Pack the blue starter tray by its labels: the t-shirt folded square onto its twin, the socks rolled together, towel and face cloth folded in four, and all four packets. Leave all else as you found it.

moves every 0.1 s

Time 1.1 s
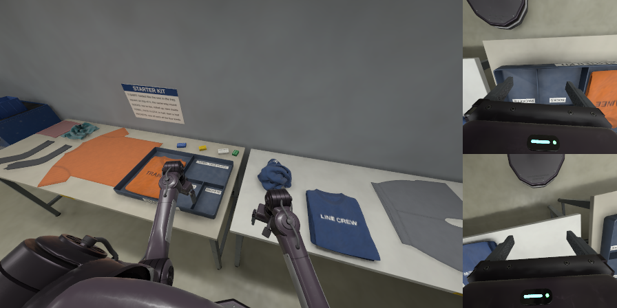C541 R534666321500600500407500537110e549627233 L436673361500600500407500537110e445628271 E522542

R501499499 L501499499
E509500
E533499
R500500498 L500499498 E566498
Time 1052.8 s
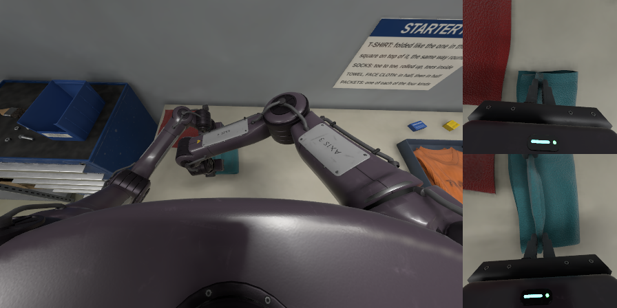C563 R479671321518592535598480500010e528569308 L478671364519594528598480501008e423610278 E500563

hold
hold
L500500500
R500500499 L499500500
R499500500 L498501499
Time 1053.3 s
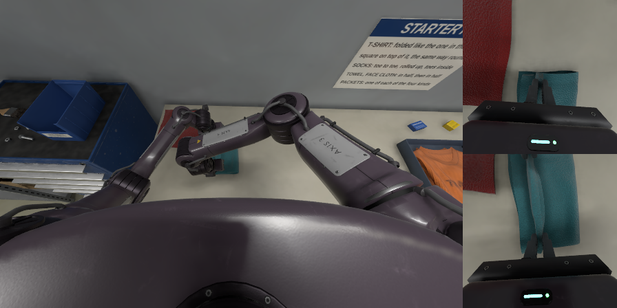C563 R479672321518592535598480500010e528569308 L477672364519594528598480501008e423610278 E500563

R499500499 L497501499
R499500499 L497501499
L498501500
R500499499
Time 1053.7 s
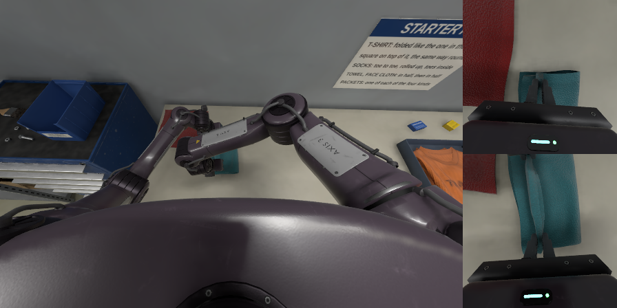C563 R479672322518592535598480500010e527569308 L476672364519594528598480501008e422610278 E500563

L500500499
hold
hold
R499499499 L499499499500500500504
R497499499500500500519 L497499499500500500520
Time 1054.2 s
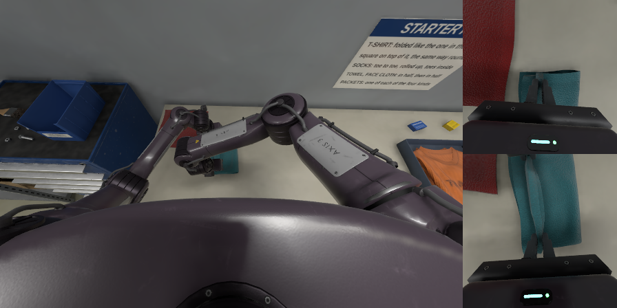C563 R478672322518592535598480500010e527569307 L476672364519594528598480501008e422610278 E500563

R495499499500500501500 L495499499500500501500
R494499499500500502532 L494499499500500502531
R493498499500500504500 L493497499500499504500
R492497498500499506530 L492496499500499507509
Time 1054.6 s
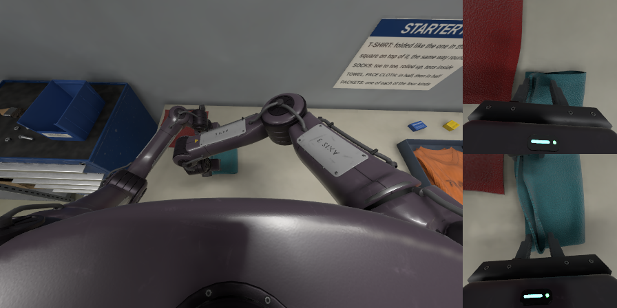C563 R475671321514593535599485500039e527569307 L472672364514595528599485502048e422610278 E500563

R493496499500499506500 L493496499500499506500
R493496499500499505500 L494496499500500504500
R494495499 L493495498
R494494499 L494494498500500501500
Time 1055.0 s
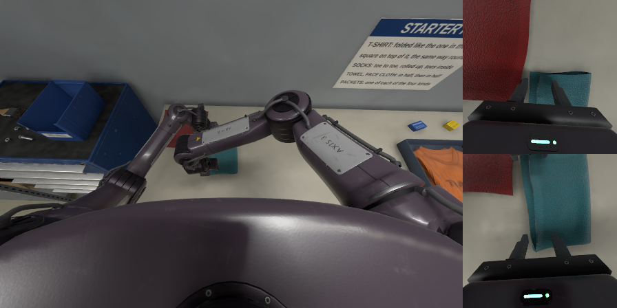C563 R471669321509593535599490502048e529568308 L469670364509596528599490502048e421609278 E500563

R495493499 L495494498e502501500
R497493499 L497493499500500500503
R500493499500500500503 L500492499
R501492499 L501491500
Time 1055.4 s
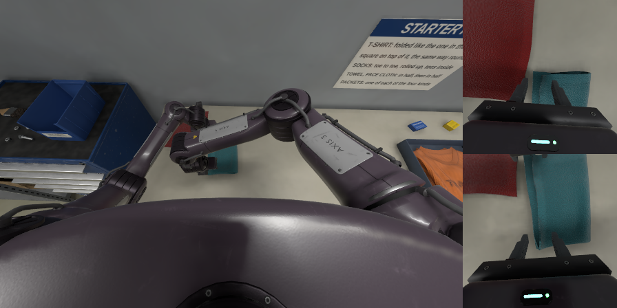C563 R470667321509593534599490502048e528567308 L468667364509596528599490502048e421610278 E500563

R501492499 L501492499
R501492499 L501492499500500500503
R501492499 L501491499
R501492499 L501491499
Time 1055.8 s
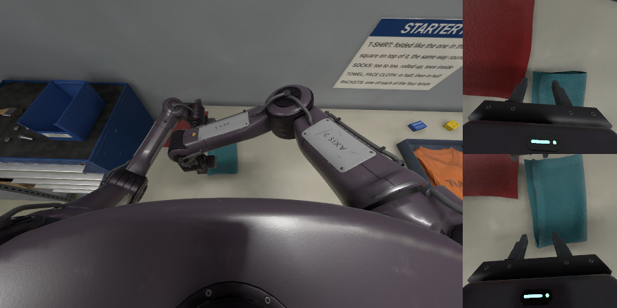C563 R470663321509593535599490502051e528565309 L468664364509596528599490502051e422609279 E500563

R501493499 L501493498
R501495499 L501495498
R501497499 L501497499
hold
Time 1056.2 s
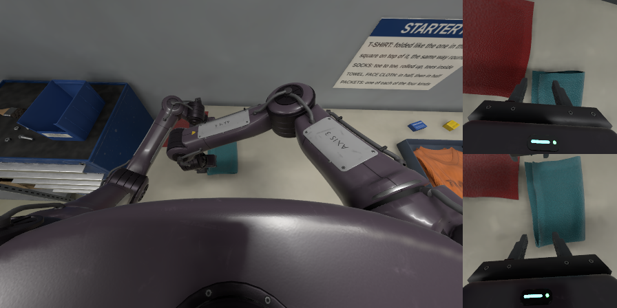C563 R470662321509593534599490502051e528564309 L468662364509596528599490502051e422609279 E500563

L500499499
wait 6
Le503502502
hold
hold
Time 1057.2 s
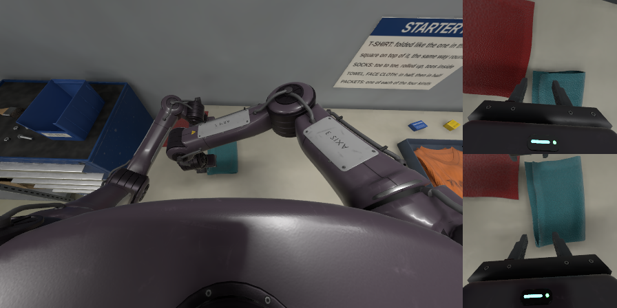C563 R470661321509593534599490502051e529564309 L468662364509596528599490502051e423609279 E500563

Re501500501 Le502502503
hold
hold
Re502502501 Le502502503
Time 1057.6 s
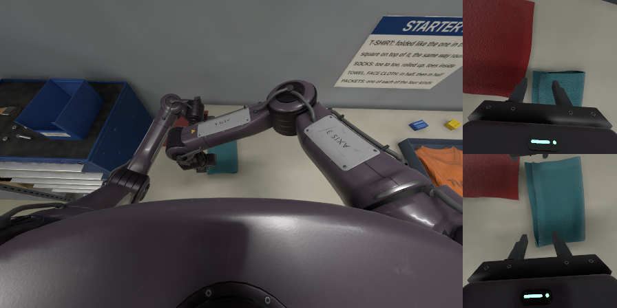C563 R470660321509593534599490502051e529563310 L468661364509596528599490502051e423609279 E500563

R501499498
Re501503501 Le503504504
L501498499
hold
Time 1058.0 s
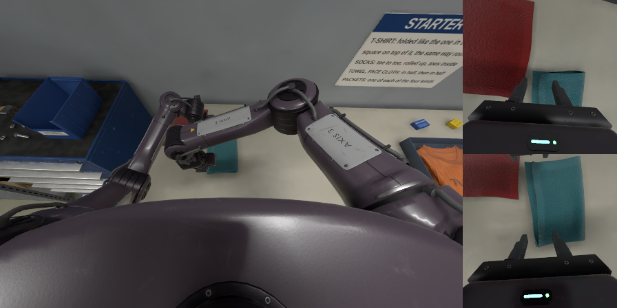C563 R470658321509593534599490502051e529562310 L468659364509596528599490502051e424609280 E500563

Re502502501 Le503503504
hold
Re502503501 Le503504504
hold
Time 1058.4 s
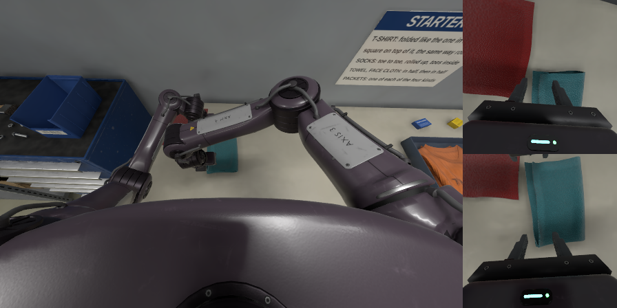C563 R470656321509593535599490502051e529561310 L468657364509596528599490502051e425609280 E500563

Re501503501 Le503504504
hold
Re502503501 Le503503504
hold
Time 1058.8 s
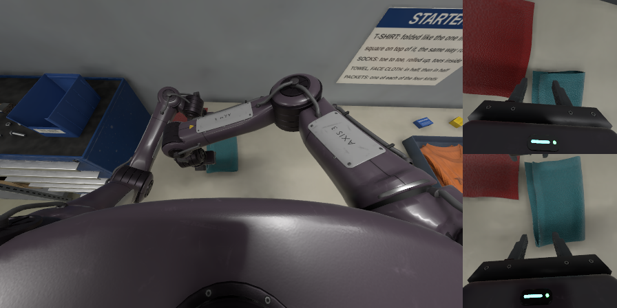C563 R470654321509593534599490502051e529560310 L468655364509596528599490502051e426609281 E500563

Re501503501 L502499499e498501506
Le485492513
Le477486516
L499499499e481486513
